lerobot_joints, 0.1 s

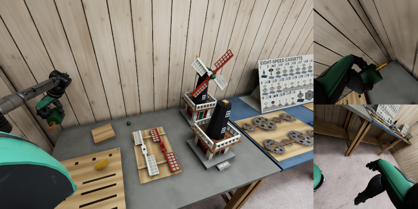R joints -58 10 37 108 76 -37 -57, 115 -448 791, 1 1 -100, 100 0 1, 96, tips 15 -12 123, 21 106 124, 4 106 125, -13 107 122, -28 104 102. L joints 40 76 -41 55 46 -94 107, 310 757 1024, 0 0 -100, 66 -75 0, 45, tips 15 -15 125, 24 -76 125, 6 -76 125, -10 -43 56, -22 -42 51. Torso joints 392. Base. Head 29 34. Camera 84 43 1468, 72 39 -57, 48 -88 -1
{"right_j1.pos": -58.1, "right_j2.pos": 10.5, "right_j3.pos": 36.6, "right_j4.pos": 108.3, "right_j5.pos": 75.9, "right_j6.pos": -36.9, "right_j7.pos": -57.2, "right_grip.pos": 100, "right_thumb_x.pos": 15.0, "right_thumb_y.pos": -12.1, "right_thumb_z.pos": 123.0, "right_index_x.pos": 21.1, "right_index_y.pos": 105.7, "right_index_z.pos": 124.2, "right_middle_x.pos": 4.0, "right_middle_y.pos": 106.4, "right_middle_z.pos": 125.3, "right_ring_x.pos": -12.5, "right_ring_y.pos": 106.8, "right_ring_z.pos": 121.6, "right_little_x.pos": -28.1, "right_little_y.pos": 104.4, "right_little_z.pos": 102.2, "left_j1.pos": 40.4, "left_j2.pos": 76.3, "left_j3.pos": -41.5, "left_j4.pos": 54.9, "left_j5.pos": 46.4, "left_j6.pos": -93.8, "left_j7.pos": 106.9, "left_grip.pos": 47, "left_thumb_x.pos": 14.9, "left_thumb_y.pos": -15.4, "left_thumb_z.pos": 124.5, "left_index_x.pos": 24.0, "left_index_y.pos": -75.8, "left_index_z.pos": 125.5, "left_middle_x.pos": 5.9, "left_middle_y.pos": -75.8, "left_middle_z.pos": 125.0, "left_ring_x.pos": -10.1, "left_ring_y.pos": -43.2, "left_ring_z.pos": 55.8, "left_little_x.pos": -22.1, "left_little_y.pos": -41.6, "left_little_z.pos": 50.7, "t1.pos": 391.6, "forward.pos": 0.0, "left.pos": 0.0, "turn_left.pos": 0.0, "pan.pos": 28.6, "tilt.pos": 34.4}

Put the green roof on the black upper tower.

{"right_j1.pos": -58.2, "right_j2.pos": 10.5, "right_j3.pos": 36.6, "right_j4.pos": 108.3, "right_j5.pos": 76.0, "right_j6.pos": -36.9, "right_j7.pos": -57.2, "right_grip.pos": 100, "right_thumb_x.pos": 14.9, "right_thumb_y.pos": -12.0, "right_thumb_z.pos": 123.1, "right_index_x.pos": 21.1, "right_index_y.pos": 105.6, "right_index_z.pos": 124.3, "right_middle_x.pos": 3.9, "right_middle_y.pos": 106.3, "right_middle_z.pos": 125.3, "right_ring_x.pos": -12.6, "right_ring_y.pos": 106.7, "right_ring_z.pos": 121.6, "right_little_x.pos": -28.2, "right_little_y.pos": 104.3, "right_little_z.pos": 102.2, "left_j1.pos": 36.8, "left_j2.pos": 81.9, "left_j3.pos": -40.8, "left_j4.pos": 68.4, "left_j5.pos": 50.4, "left_j6.pos": -95.4, "left_j7.pos": 108.7, "left_grip.pos": 32, "left_thumb_x.pos": 17.3, "left_thumb_y.pos": -42.1, "left_thumb_z.pos": 118.5, "left_index_x.pos": 22.7, "left_index_y.pos": -61.3, "left_index_z.pos": 122.6, "left_middle_x.pos": 5.5, "left_middle_y.pos": -62.2, "left_middle_z.pos": 120.9, "left_ring_x.pos": -10.2, "left_ring_y.pos": -43.5, "left_ring_z.pos": 55.7, "left_little_x.pos": -21.5, "left_little_y.pos": -41.7, "left_little_z.pos": 51.4, "t1.pos": 391.6, "forward.pos": 0.0, "left.pos": 0.1, "turn_left.pos": 0.0, "pan.pos": 28.6, "tilt.pos": 34.4}
